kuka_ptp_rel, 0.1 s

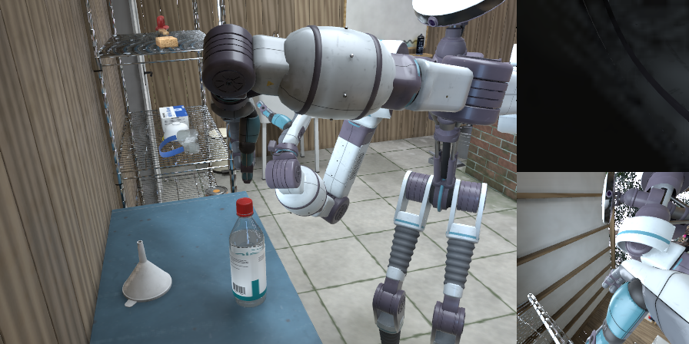R joints 21 16 11 133 32 98 -79, 276 -433 350, -40 -76 52, -69 62 39, 102, tips 21 -3 153, 30 119 155, 6 119 154. L joints 124 -10 -84 39 131 -100 -86, 722 -266 321, 0 1 -100, 80 61 0, 50, tips 21 -23 153, 33 -93 155, 9 -93 154. Torso joints 470. Camera 1364 170 638, -78 -49 -39, -52 85 -4

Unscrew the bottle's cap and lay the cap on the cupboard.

R: PTP_REL {A1 1.62, A2 -2.45, A3 -3.47, A4 -0.50, A5 1.71, A6 0.37, A7 0.51}
R: GRIP(102.0)
L: PTP_REL {A1 -0.09, A2 0.07, A3 0.04, A4 0.15, A5 -0.08, A6 0.06, A7 0.03}
L: GRIP(50.1)
